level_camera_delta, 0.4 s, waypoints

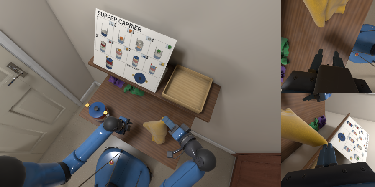R 132 644 144, -47 46 75, -58 -80 13, 2. L -62 896 158, 33 94 12, -34 24 -91, 33. Base. Camera 1037, 2 92 40, 100 -2 0

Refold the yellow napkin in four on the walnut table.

R503500497512491476501 L510493499492495485501 B500500500
